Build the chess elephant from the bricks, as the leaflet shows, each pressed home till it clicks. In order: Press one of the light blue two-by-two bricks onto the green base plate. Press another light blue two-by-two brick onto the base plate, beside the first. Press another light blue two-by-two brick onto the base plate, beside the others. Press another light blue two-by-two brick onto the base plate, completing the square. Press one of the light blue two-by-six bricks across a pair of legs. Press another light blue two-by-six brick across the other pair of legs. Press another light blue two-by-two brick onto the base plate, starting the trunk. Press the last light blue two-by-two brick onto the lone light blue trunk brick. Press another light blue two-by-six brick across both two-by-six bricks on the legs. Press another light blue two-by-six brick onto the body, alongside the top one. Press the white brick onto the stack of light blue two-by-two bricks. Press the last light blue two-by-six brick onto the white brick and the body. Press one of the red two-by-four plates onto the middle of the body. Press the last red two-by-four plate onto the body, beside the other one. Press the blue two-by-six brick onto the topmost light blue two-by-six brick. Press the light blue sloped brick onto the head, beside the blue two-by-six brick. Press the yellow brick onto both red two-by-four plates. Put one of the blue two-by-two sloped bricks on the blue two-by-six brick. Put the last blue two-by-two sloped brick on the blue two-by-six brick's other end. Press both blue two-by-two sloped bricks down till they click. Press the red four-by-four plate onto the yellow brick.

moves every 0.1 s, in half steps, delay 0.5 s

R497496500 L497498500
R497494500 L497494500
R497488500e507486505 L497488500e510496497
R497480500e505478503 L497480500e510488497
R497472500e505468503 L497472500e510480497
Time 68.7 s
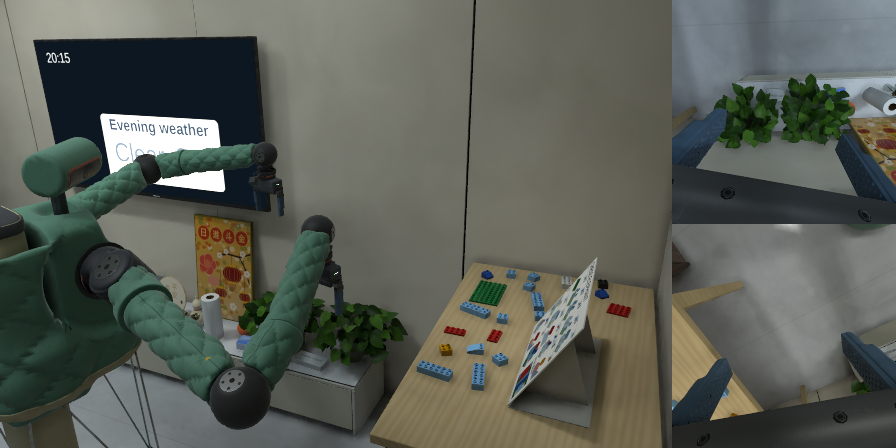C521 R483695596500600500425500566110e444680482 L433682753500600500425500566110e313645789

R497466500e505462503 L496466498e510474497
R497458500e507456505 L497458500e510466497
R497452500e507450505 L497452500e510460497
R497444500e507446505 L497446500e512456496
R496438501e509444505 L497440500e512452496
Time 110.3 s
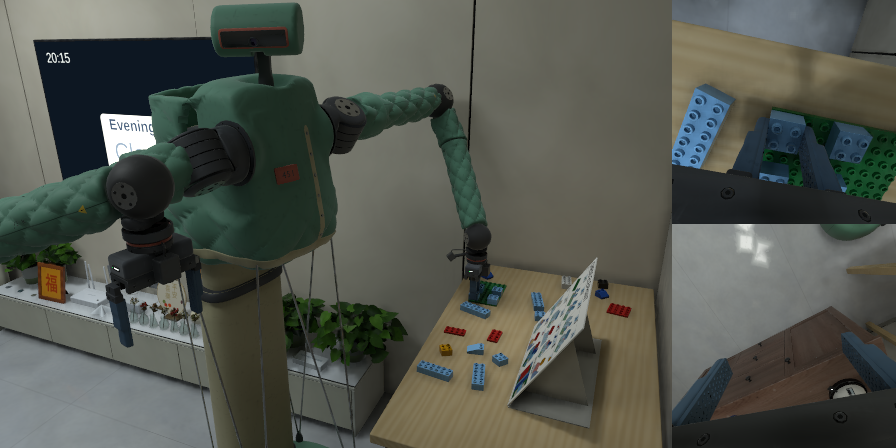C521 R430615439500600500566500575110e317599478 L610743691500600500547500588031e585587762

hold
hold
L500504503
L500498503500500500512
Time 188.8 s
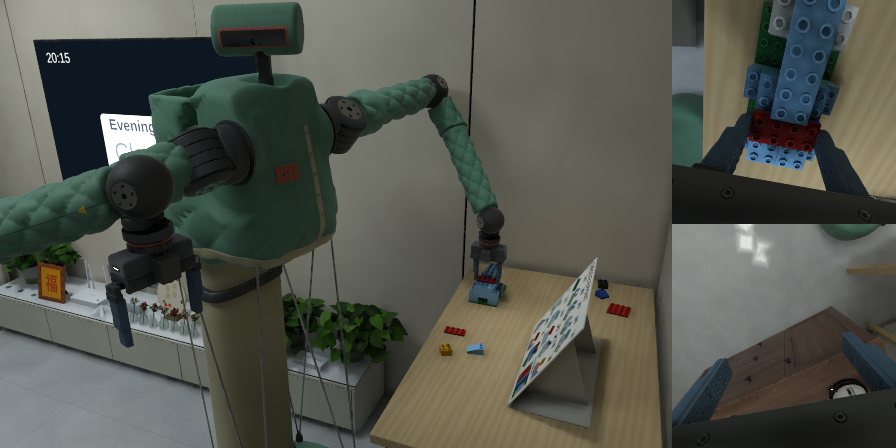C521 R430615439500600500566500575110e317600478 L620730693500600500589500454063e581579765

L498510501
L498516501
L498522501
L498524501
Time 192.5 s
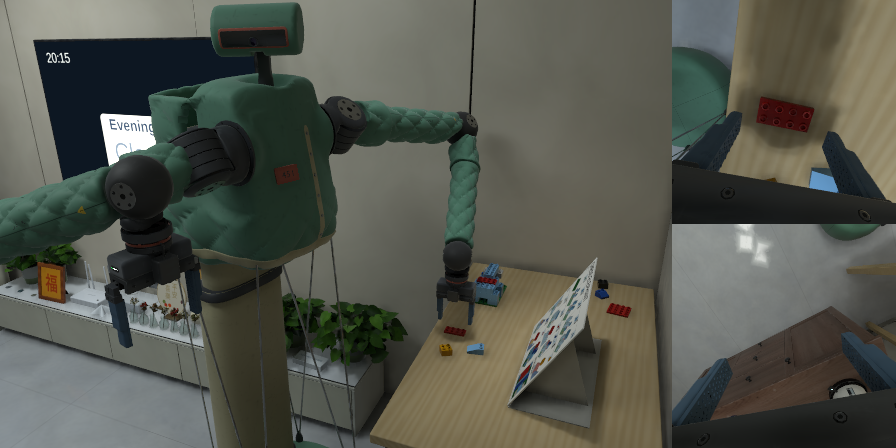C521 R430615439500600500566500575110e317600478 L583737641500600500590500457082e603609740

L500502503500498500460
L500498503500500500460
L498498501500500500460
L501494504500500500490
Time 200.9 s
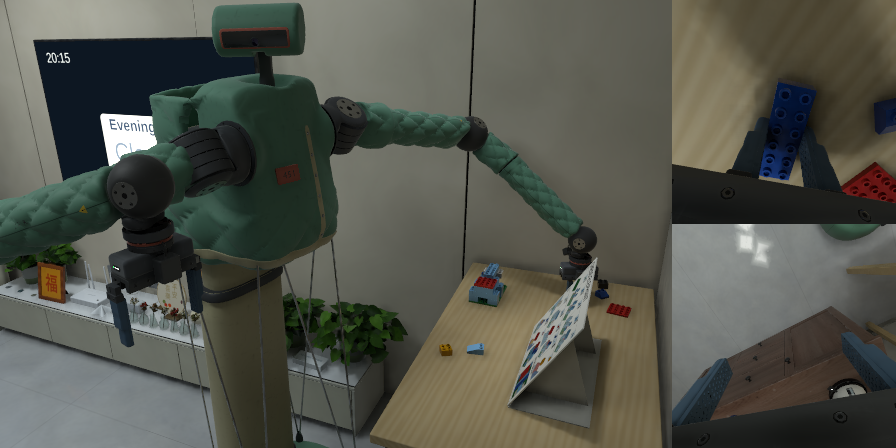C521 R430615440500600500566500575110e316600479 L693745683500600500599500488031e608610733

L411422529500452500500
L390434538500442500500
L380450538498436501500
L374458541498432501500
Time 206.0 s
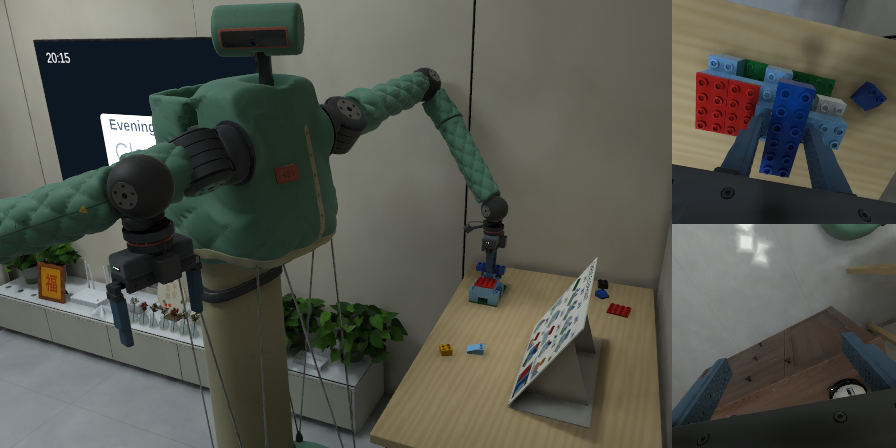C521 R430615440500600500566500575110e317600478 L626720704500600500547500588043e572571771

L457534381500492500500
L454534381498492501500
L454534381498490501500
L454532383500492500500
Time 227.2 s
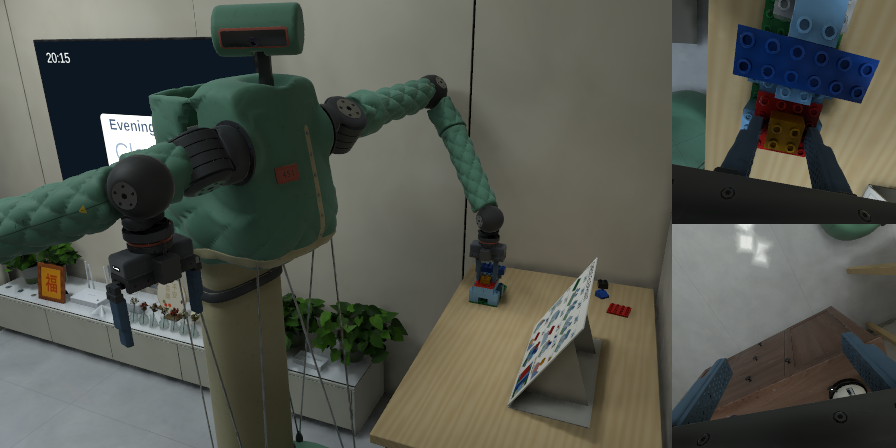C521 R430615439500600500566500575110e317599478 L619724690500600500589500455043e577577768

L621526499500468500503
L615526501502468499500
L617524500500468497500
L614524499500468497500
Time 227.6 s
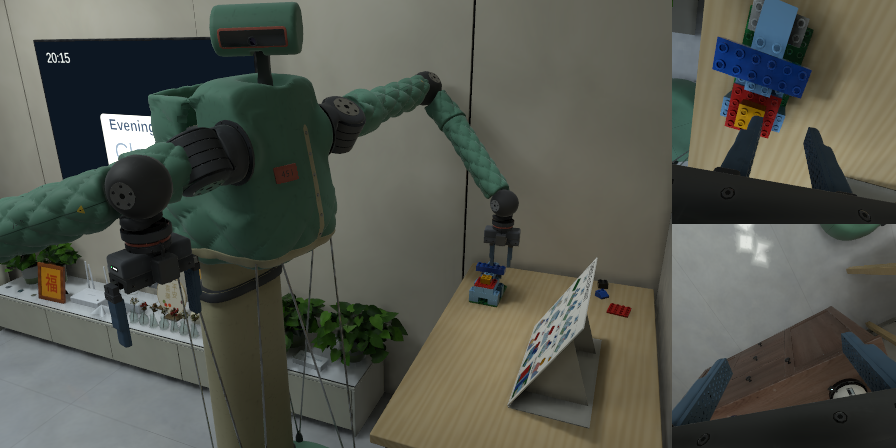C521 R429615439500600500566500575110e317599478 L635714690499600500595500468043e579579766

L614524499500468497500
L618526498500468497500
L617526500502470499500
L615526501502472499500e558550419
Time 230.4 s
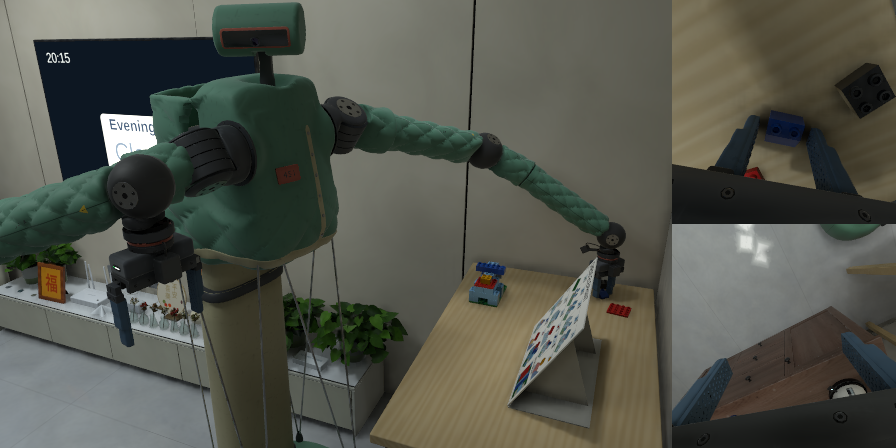C521 R430615440500600500566500575110e316600479 L718745689500600500593500536049e616620715

L498496501500500500490
L497498500
L497500500
hold
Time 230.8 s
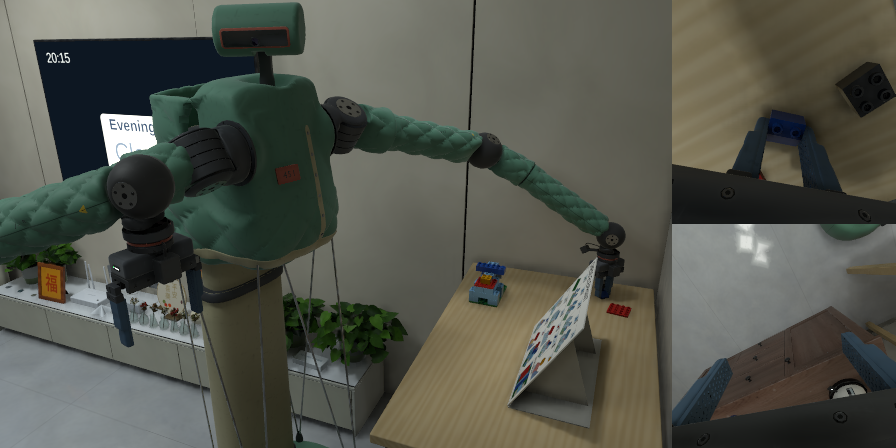C521 R430615440500600500566500575110e316600479 L718745689500600500593500536031e616620715

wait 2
L484468502500496500500e499472518
L464438506500492500500
L430424512500484500500
L399430514500478500500
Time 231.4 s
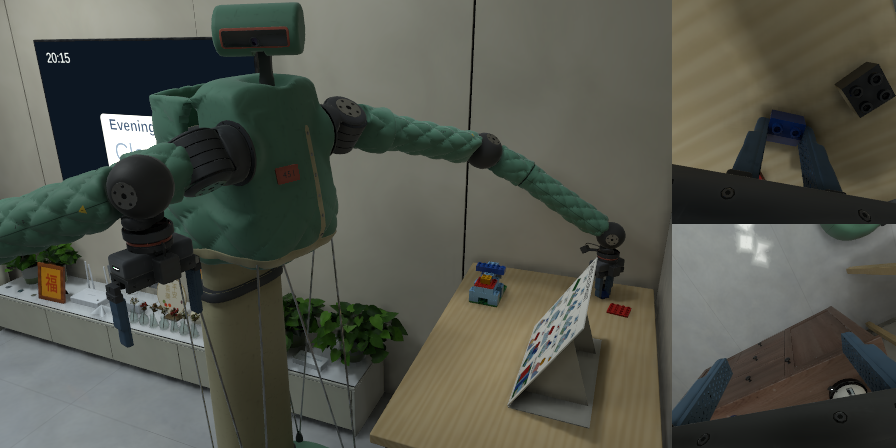C521 R430615440500600500566500575110e316600479 L719745689500600500593500536031e616621714

L378438517500472500500
L371446517498468501500
L372454515500466503500
L370454516500464503500
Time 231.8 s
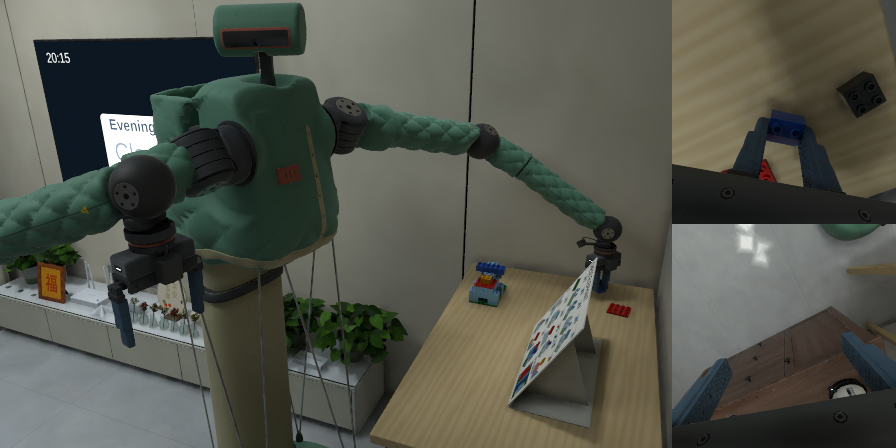C521 R430615440500600500566500575110e316600479 L711736690500600500591500542031e612610726

L372454515498464501500
L370454519498464501500
L371454517498466501500
L373456516498470501500e432452556
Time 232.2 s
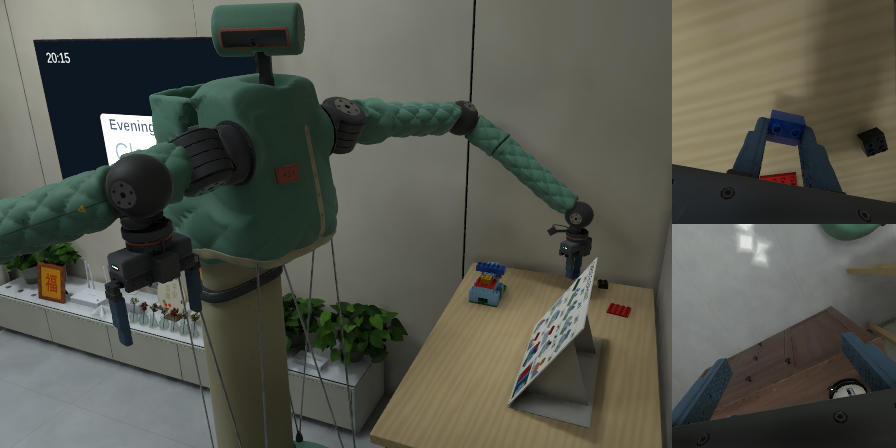C521 R430615440500600500566500575110e316600479 L686725694501600501579499561031e599595748

L378462517500474503500
L390474513500478503500
L415496511498484501500
L442516507498490501500
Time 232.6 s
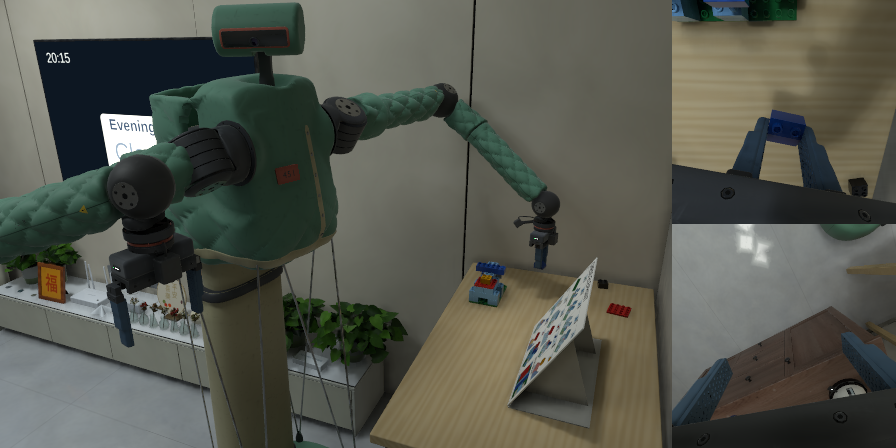C521 R430615440500600500566500575110e316600478 L659716697501600500561499579031e584583762

L471524505
L488522501
L498514501
L498508501
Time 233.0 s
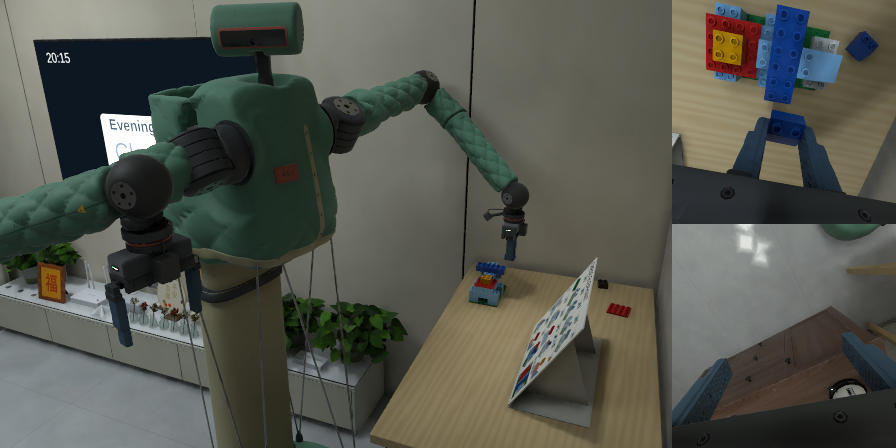C521 R430615440500600500566500575110e317599478 L637711700501600500548500588031e572574771

L497504502
L497502502
hold
hold
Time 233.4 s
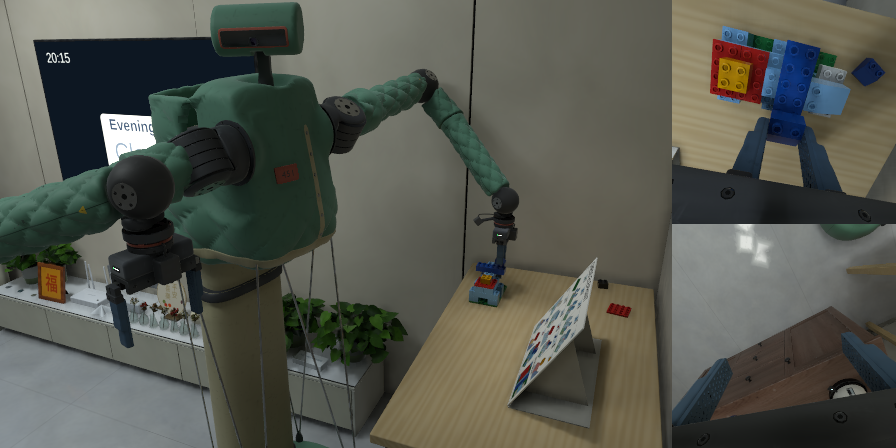C521 R430615439500600500566500575110e317599478 L633716700500600500546501589031e573575770

hold
L500500500
L500504500
L500506500
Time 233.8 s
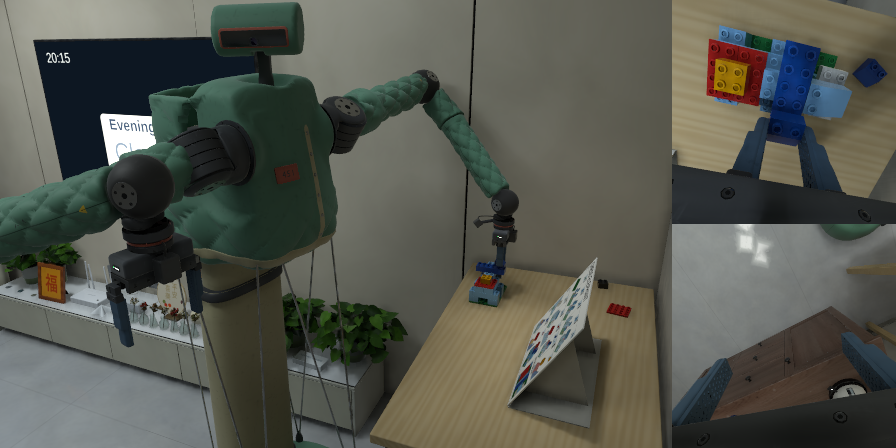C521 R430615440500600500566500575110e317599478 L633717701500600500546500589031e574575770

L500506500
hold
L500500503
L497500502
L494500499
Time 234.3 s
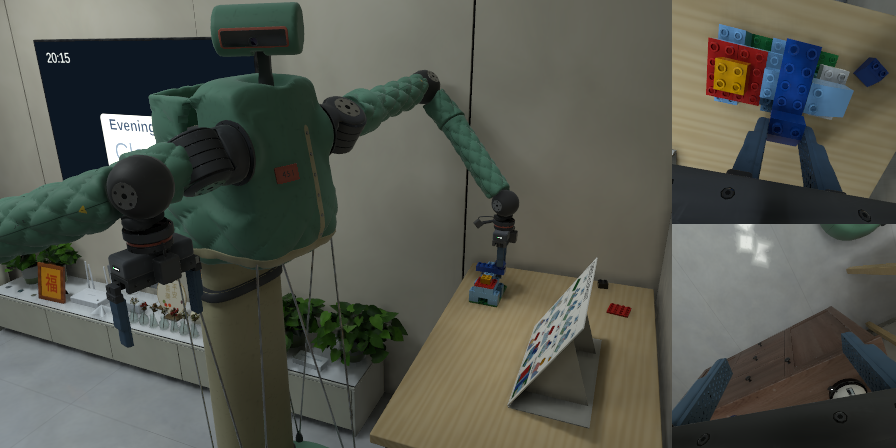C521 R430615439500600500566500575110e317599478 L633718700500600500546501589031e575576769

L496500498
L500500497
L500502500
L498504501
hold
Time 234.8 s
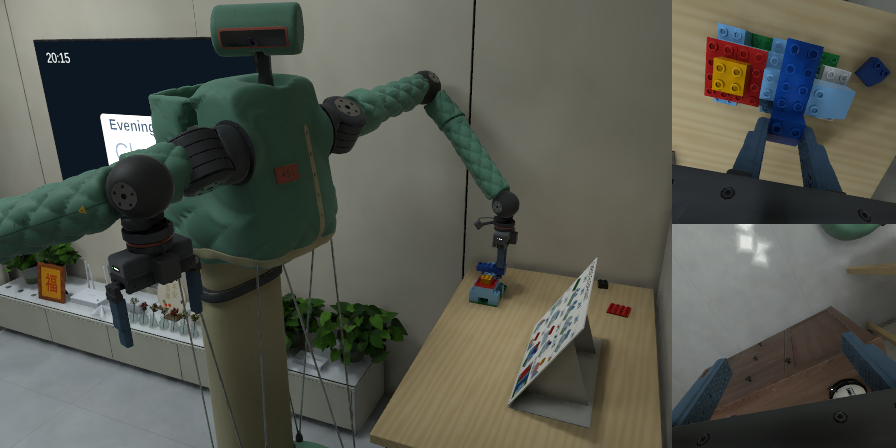C521 R430615439500600500566500575110e317599478 L634719700500600500546500589031e575576769

hold
hold
L498500501
L498498501500500500512
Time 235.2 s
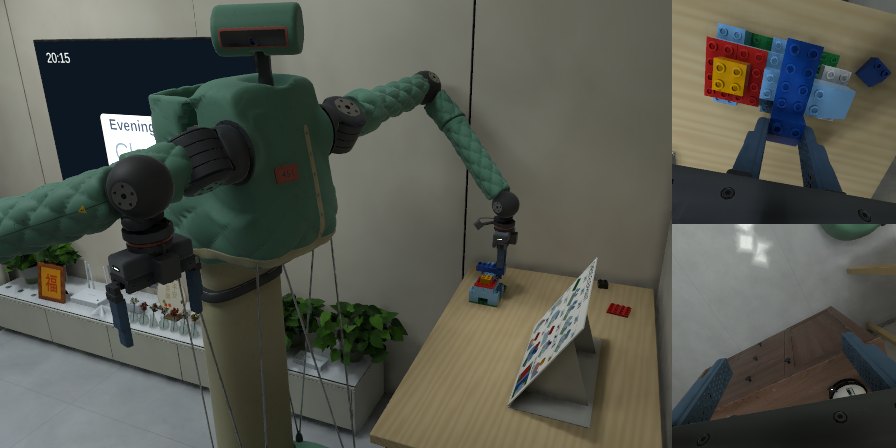C521 R430615439500600500566500575110e317599478 L633719700500600500546500589031e575576769

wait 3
L498492501500498500500
L497468502500486500500
L498442507500468500500e468484520
L499436524502442499500e457478526
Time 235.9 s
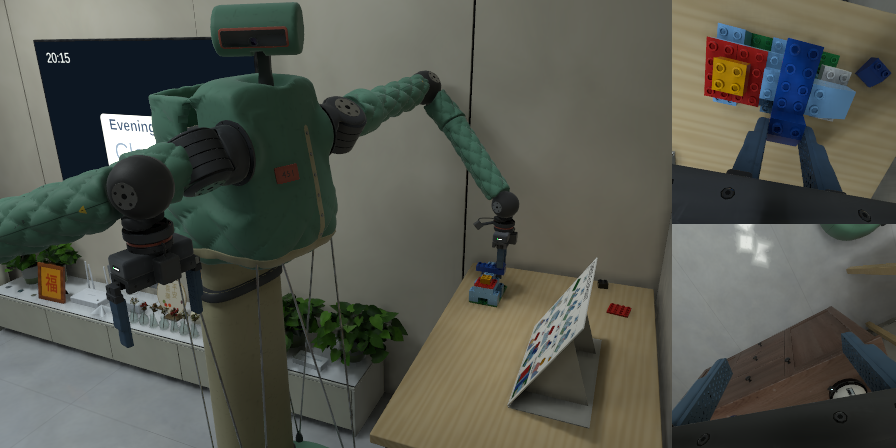C521 R430615439500600500566500575110e317599478 L633719700500600500546500589043e575576769

L497448541500420500503e457478523
L494476553500408500500e468480518
L496502557500406500505e477492513
L498520552500406500500e488500507
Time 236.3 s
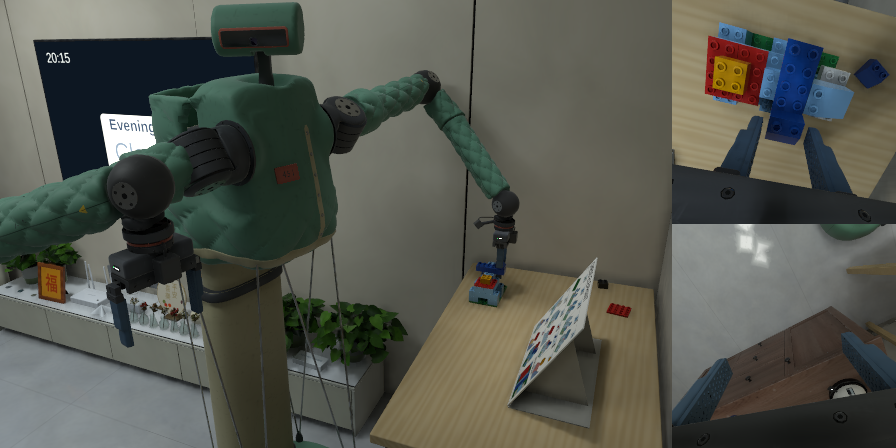C521 R430615440500600500566500575110e317600478 L633715701500600500540500592043e571574771

L498528552500406500500
L496528549500408500500
L496526549500408500503
L495528545499406498500e497508502
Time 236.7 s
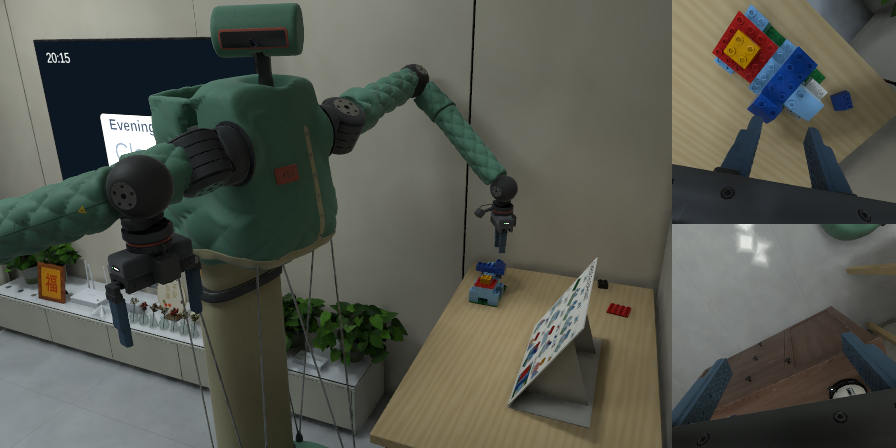C521 R430615440500600500566500575110e317599478 L633707709500600500483500599048e564570776

L496532544502406499500
L495538539502410499500
L497546538500408500500
L496554534500406500500e524520489
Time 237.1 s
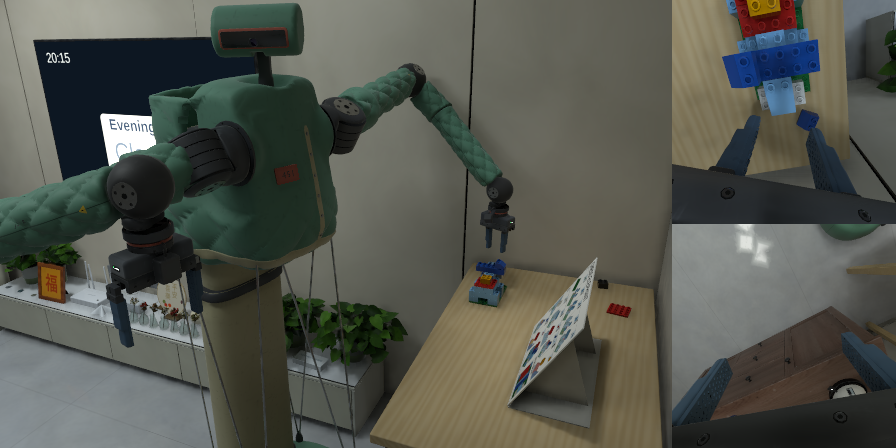C521 R430615439500600500566500575110e317600478 L633713720499600500425500566051e563570776

L500558526500412500500e526526487
L499558518502432499500
L496550511502456499500
L495530504499478498500
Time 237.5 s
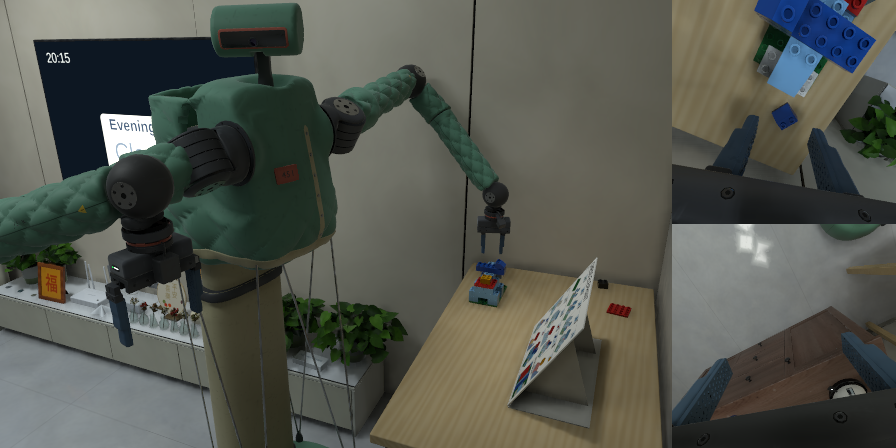C521 R430615440500600500566500575110e317600478 L632721729500600500400500503051e565572775

hold
hold
hold
hold
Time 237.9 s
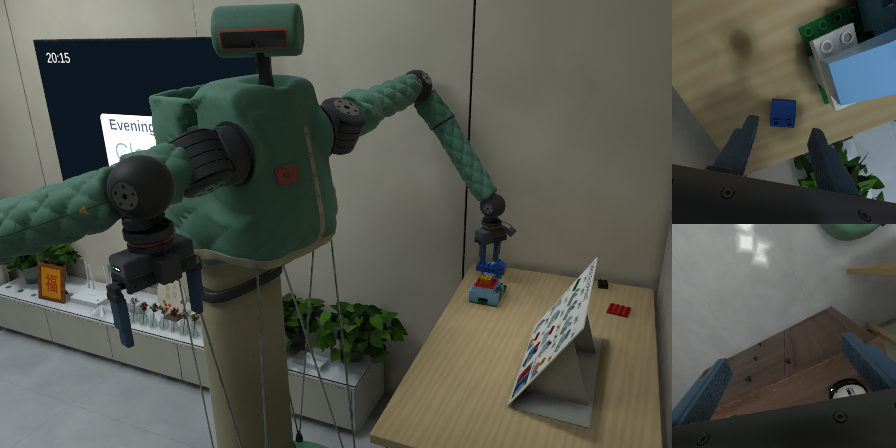C521 R430615440500600500566500575110e317600478 L632734734500600500414500449051e571577772

hold
hold
L499496498
L499496498
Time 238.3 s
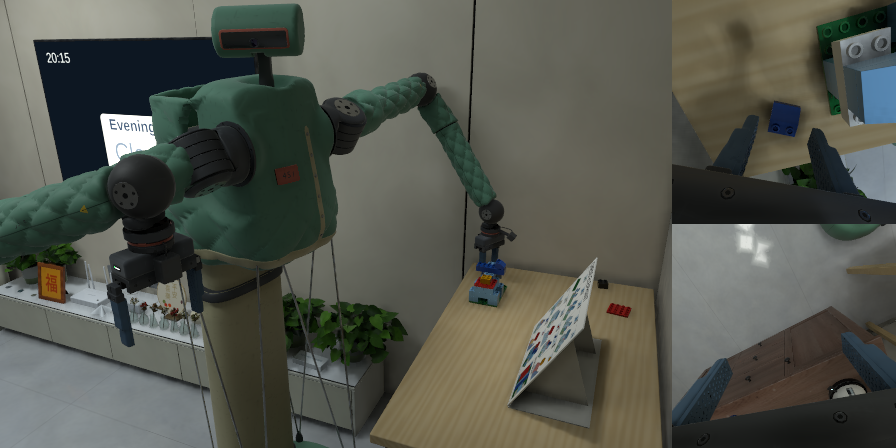C521 R430615440500600500566500575110e317600478 L632737734500600499417500444051e571578772

hold
hold
L498518501
L498536501
L497538500
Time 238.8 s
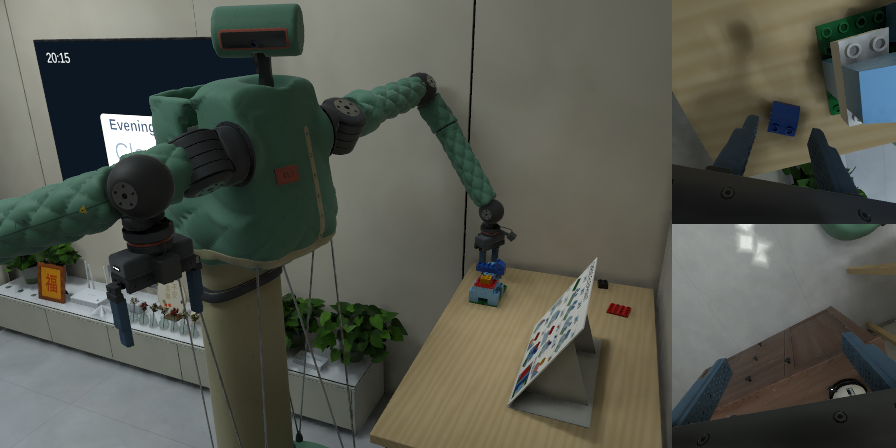C521 R430615440500600500566500575110e317600478 L632737734500600499417500444051e571578772

L498528501
L497514502
L497504500
L497500500
hold
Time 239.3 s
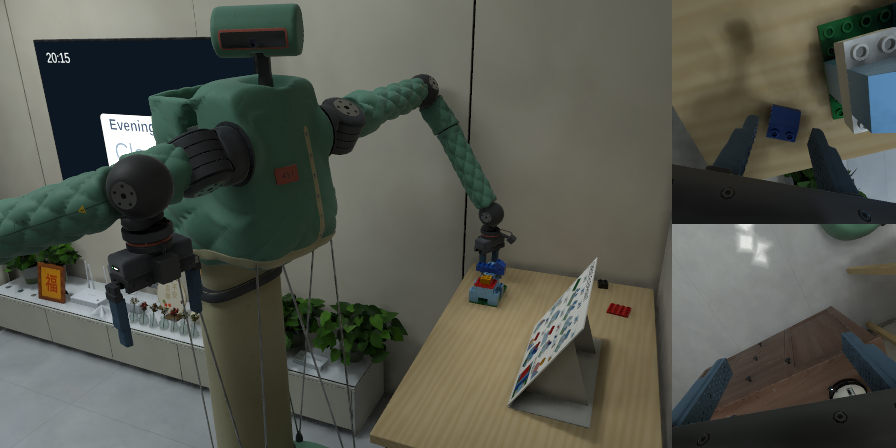C521 R430615440500600500566500575110e317600478 L632742734500600499417500444051e576581769

hold
L498496501500500500460
L498496501500500500460
L498496501502498499460
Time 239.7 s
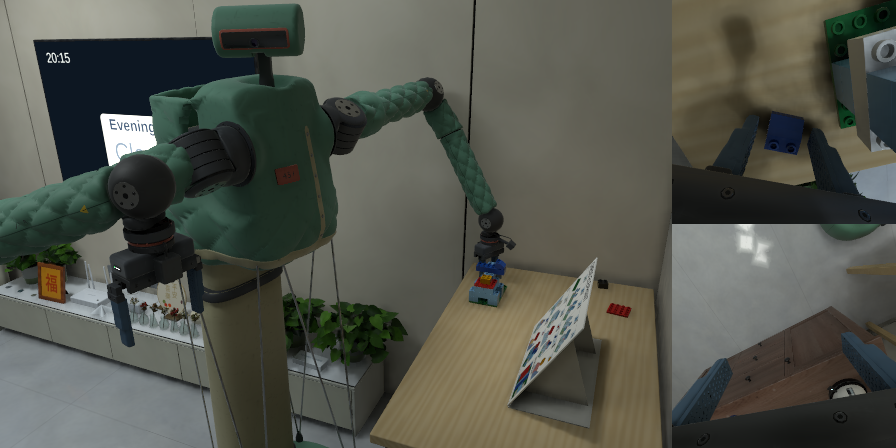C521 R430615440500600500566500575110e317600478 L632745734500600499417500444051e577582768

L499498498502498499490
L497498500500500500490
L497500500500500500490
L497500500500500500500
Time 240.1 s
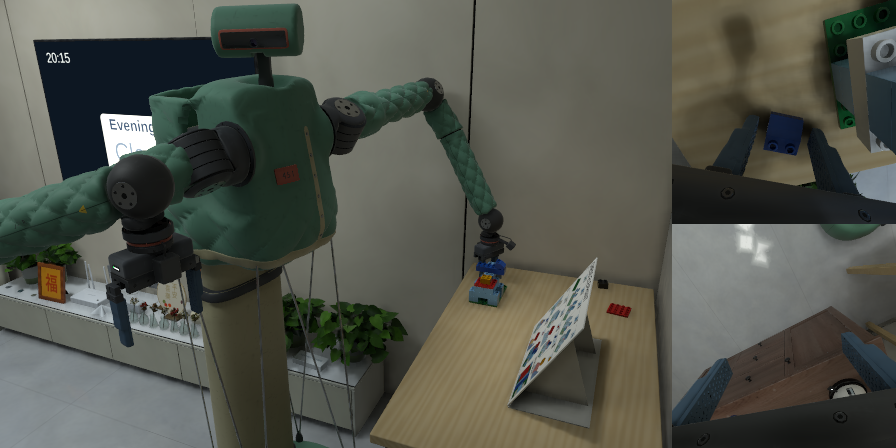C521 R430615440500600500566500575110e317600478 L632745734500600499417500444034e577582768

hold
hold
hold
hold
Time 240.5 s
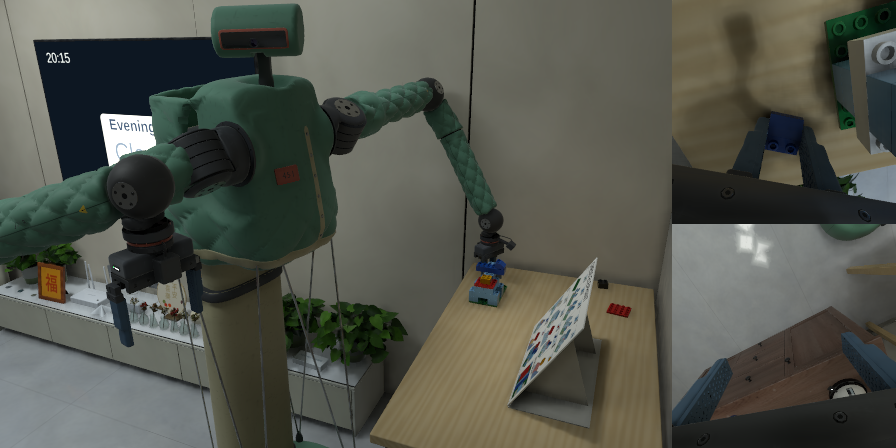C521 R430615440500600500566500575110e317600478 L632745734500600500418500443031e577582768

L498470501500520500500
L498440501500542500500
L498420501500566500500e449464532
L497422500500582500500e449470530
L496426498500590500500e456470525
L495434497500590500500e462474520
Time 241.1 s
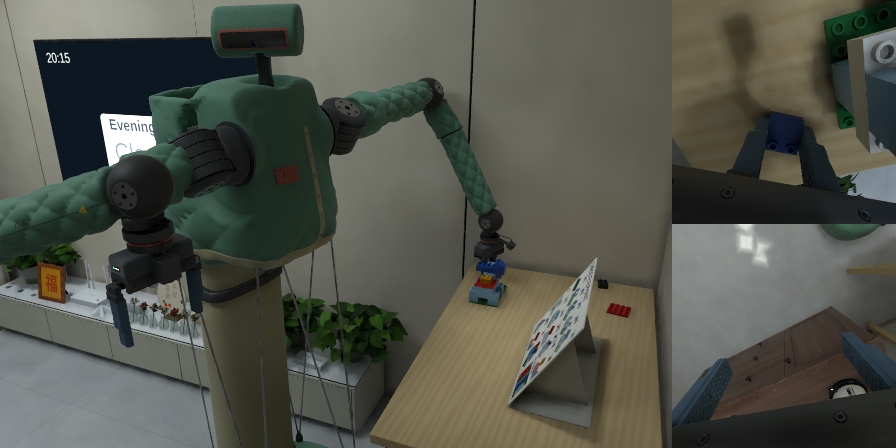C521 R430615440500600500566500575110e317600478 L632744734500600500415500447031e576581769

L497438490500592500500e473476514
L492446486501594502500e471476512
L488446479500594500500e473480511
L483452472500592500500e481484508
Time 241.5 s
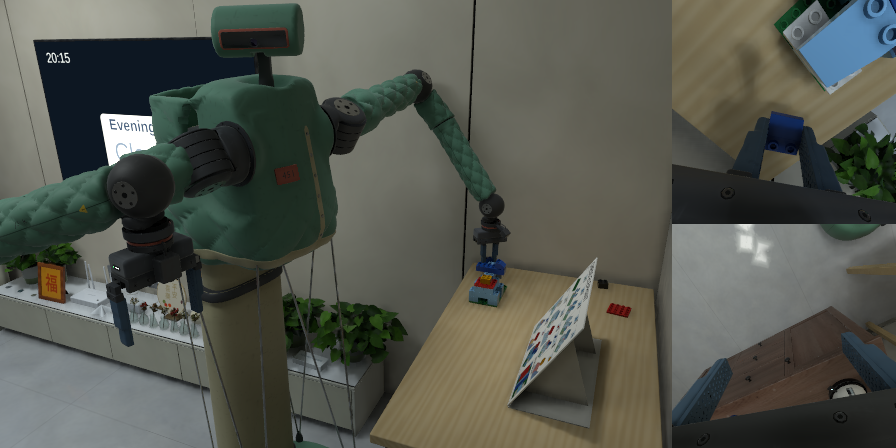C521 R430615440500600500566500575110e317600478 L632728734500600500400500501031e566574775

L480456462500592500500e488482504
L475472456500592500500e497490500
L473480450500592500500e505496496
L474484444500592500500e509496495
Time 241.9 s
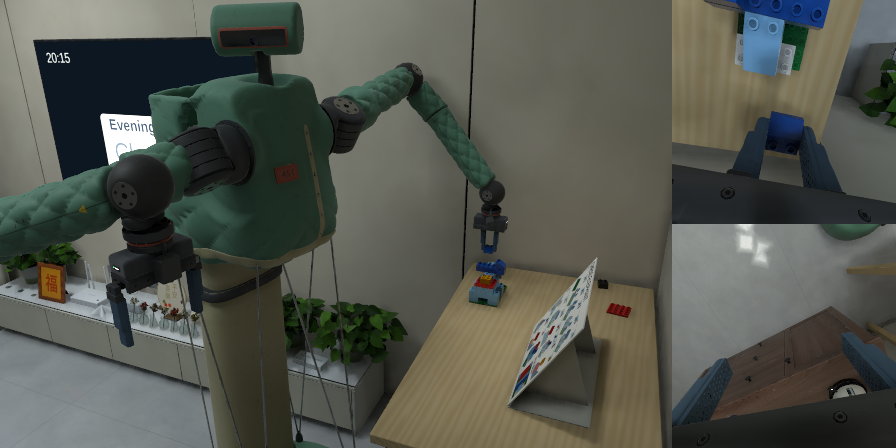C521 R430615440500600500566500575110e317600478 L630716731500600500422500563031e559569778

L470494439501590502500e517504492
L467504439501586502500
L472516448498566501500
L481526466498542501500
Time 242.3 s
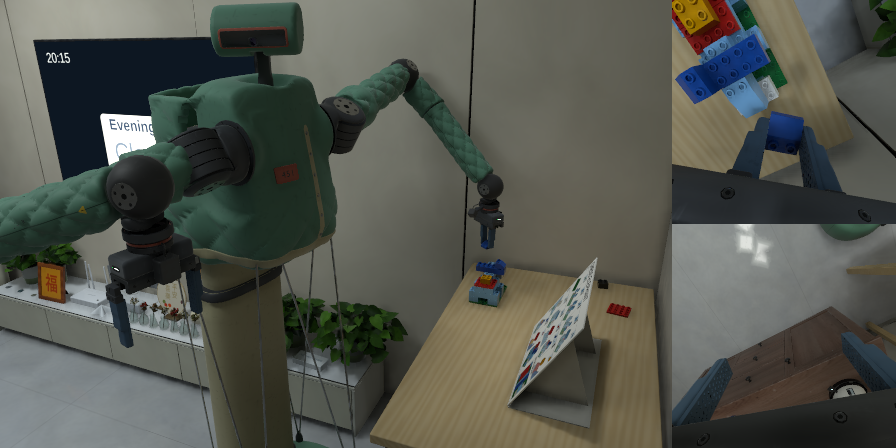C521 R430615440500600500566500575110e317599478 L626709722501600500479500598031e557566779

L490528485500520500500
L495524494
L498516501
L497510502
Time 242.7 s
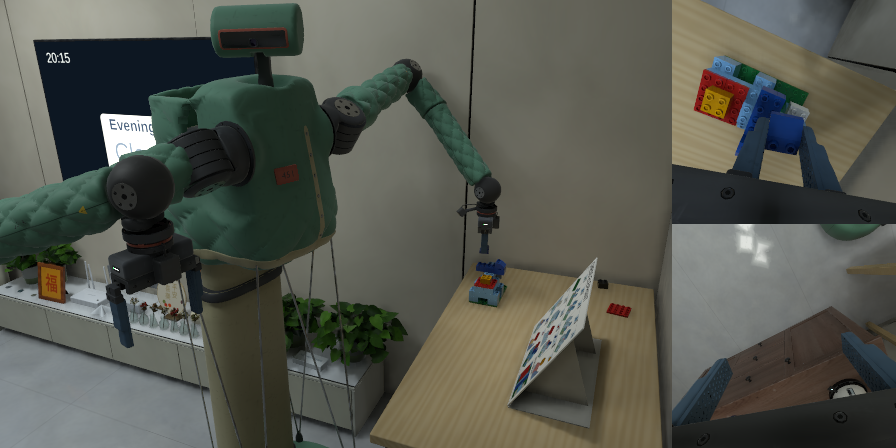C521 R430615439500600500566500575110e317600478 L620711710500600500538500592031e561567776

L498504501
L497502500
hold
hold
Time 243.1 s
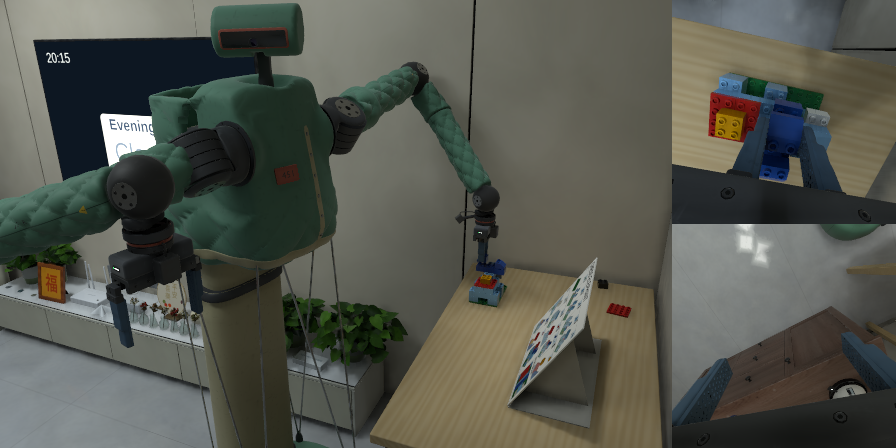C521 R430615440500600500566500575110e317600478 L619716707500600500546500589031e565569774

hold
hold
hold
L500498503
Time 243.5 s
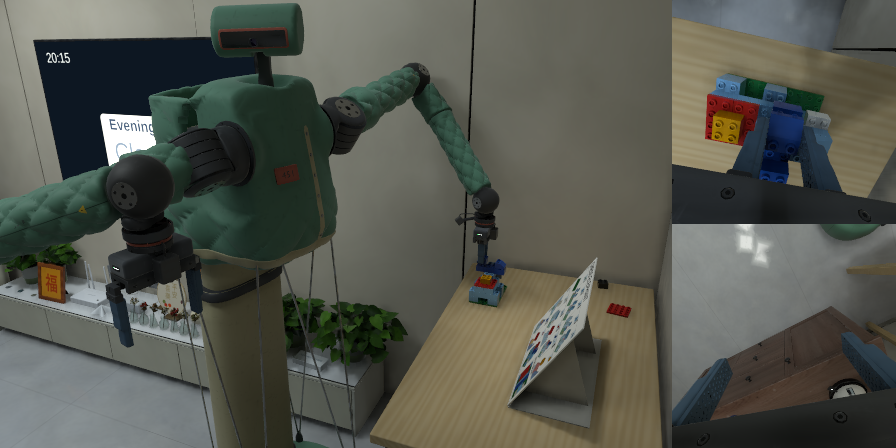C521 R430615439500600500566500575110e317600478 L619717707500600500546500589031e566569774

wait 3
L497500502
L496504501
L496506501
L498506501
L500502503
L500500503
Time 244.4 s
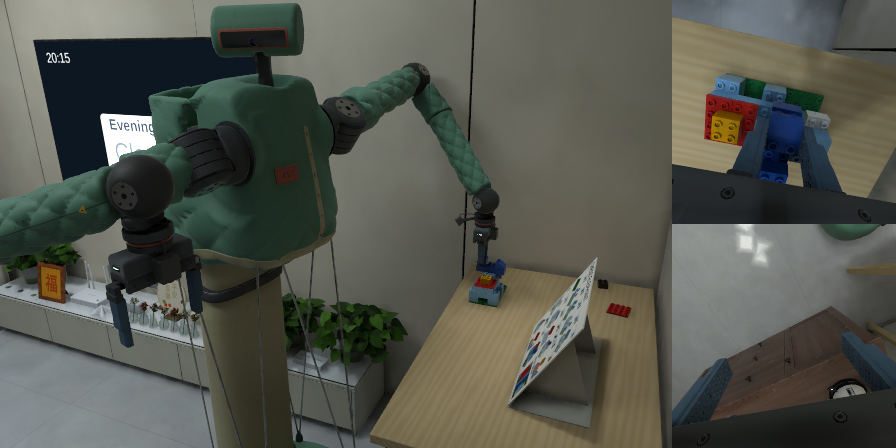C521 R430615439500600500566500575110e317600478 L619717708500600500546500589031e566569774

hold
L496498501
L496498498
L500500497
